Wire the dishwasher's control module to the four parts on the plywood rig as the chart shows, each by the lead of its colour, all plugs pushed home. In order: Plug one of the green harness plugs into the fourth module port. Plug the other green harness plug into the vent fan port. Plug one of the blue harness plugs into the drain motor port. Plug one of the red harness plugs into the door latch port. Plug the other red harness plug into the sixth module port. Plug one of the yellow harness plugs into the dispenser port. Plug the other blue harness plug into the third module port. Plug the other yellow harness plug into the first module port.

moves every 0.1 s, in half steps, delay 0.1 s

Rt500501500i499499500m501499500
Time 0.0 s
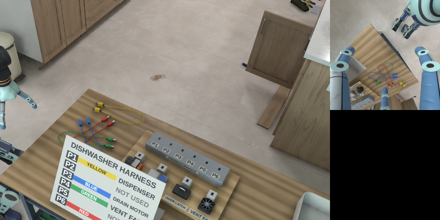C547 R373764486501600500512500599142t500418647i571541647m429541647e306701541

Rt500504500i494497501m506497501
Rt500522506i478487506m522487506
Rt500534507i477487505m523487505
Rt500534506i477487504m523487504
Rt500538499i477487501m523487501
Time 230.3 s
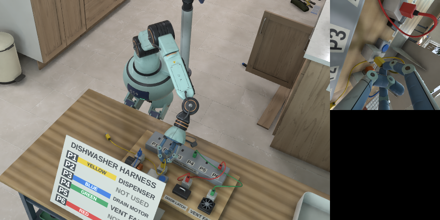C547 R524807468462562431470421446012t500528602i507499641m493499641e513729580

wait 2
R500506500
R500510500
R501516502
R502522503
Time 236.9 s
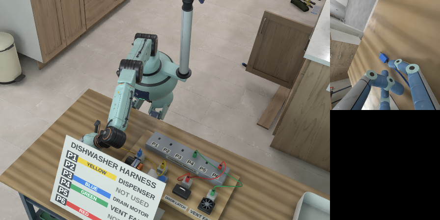C547 R431823490435571529564571471026t500528602i515508646m485508647e483766558

hold
R492504503499502494500
R485510507494504487500
R480512510493504485500
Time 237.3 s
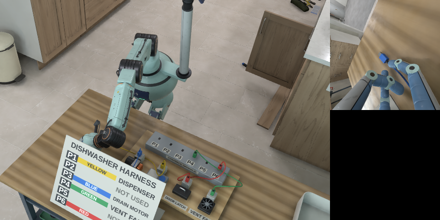C547 R431823491437572529566570471026t500528602i515508646m485508647e482766558

R482512509493504485500
R489514505
R495512503
R500510500
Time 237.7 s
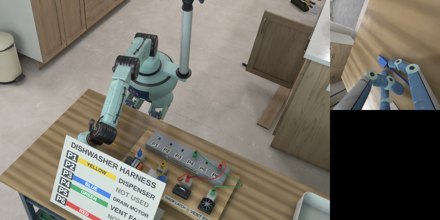C547 R427826492444579527571562466026t500528602i515508646m485508647e478763559

R500506500
R500504500
Rm500501500
hold
Ri500502501m500503501
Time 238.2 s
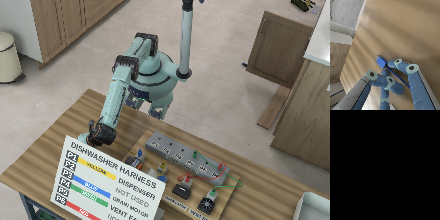C547 R427828492444579527571562466026t500528602i515508646m485508646e478763559

Ri490496499m510497499
Ri482491490m518491490
Ri483491490
Ri488494492
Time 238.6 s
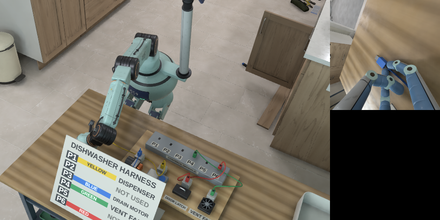C547 R427828492444579527571562466017t500528602i509505645m491506645e478763559

Ri490499495m510499494
Ri492501497m508501497
hold
Rt500500499i493501497
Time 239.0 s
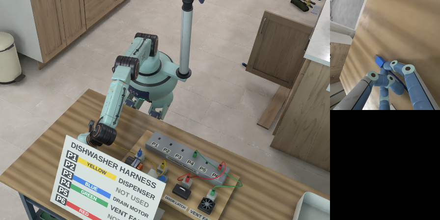C547 R427828492444579527571562466013t500528602i507501643m493501642e478763559

Rm507500497
hold
hold
R514464496494498499500
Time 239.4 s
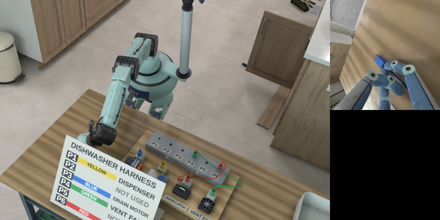C547 R427828492444579527571562466013t500528601i507502643m493502643e478763559

R529426494491494496500
R546398497483492487500t500500501
R556392498477492474500
R564390500473492468500
